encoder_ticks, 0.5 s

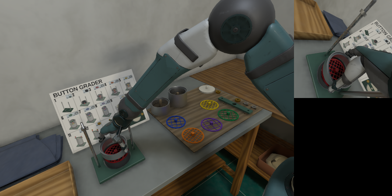R joints -14 35 103 6 0, 642 165 91, 0 0 -100, 97 25 0, 96, tips 16 -13 122, 22 111 122, 4 108 126. Torso joints 592. Base. Camera 177 376 586, 63 -58 -51, -72 -68 -11
1885,2441,3214,2118,2050,96,16,-13,122,22,111,122,4,108,126,592,0,0,2048

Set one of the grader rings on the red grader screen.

1886,2455,3220,2099,2049,92,13,0,124,21,93,127,6,94,127,592,0,0,2048
